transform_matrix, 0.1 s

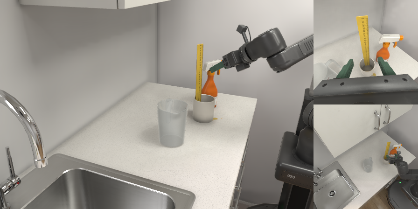R 172 -393 247, -33 -75 -57, -92 40 0, 69. Camera 1187 -129 558, -80 -43 -42, -47 88 0
matrix: -0.225 -0.916 -0.333 0.172 -0.521 0.402 -0.753 -0.393 0.824 0.004 -0.567 0.247; gripper: 0.069

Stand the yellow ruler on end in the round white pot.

matrix: -0.225 -0.915 -0.334 0.172 -0.521 0.403 -0.752 -0.392 0.823 0.005 -0.568 0.248
